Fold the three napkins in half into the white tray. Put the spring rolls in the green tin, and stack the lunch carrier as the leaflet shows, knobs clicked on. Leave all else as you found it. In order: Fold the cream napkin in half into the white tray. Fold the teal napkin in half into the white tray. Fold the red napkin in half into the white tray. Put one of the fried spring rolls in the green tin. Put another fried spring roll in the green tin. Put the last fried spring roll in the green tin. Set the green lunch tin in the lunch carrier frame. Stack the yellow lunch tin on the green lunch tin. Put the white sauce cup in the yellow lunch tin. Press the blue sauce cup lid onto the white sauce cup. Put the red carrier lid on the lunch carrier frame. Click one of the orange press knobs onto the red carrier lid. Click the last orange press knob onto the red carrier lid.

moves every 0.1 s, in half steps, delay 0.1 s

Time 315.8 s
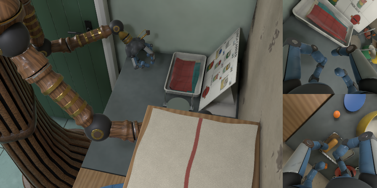C548 R545825431499600493512507599027t500480671i534500632m500527679r466500632e441748428 L494813582562574473564433463027t500520671i534500632m500473679r466500632e349772581

R498508500506500499500 Lt500500501
R497518496510500499500t500500501 Lt500501502
R497522494512498498500t500499502
R497520496512498498500 Lt500500499
R500510498508500497500t500500499 Lt500500499
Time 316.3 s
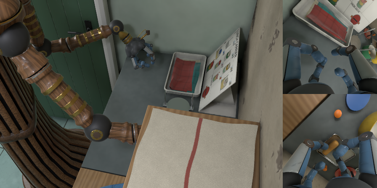C548 R545829430500600500512500599028t500480672i534500632m500527679r466500632e441748427 L494813582562574473564433463027t500520672i534500632m500473679r466500632e349772581

R498500500t500500499
Lt500499499
Rt500501499 Lt500499500
Lt500500501
R498502502t500500501 Lt500501502
